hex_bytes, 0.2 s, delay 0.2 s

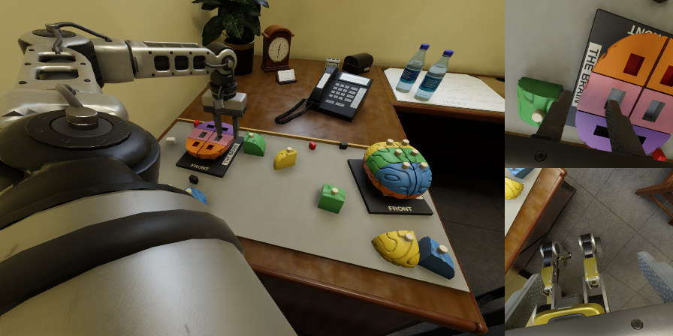R 307 128 -64, 0 100 0, 58 0 -81, 110. L -74 380 534, 0 100 0, -97 0 25, 41. Base. Head 54 45. Camera 1231, 0 71 71, 100 0 0

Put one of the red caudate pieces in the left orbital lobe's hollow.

8008008008008008000007DE6747B48108334B0B0D800800800800800
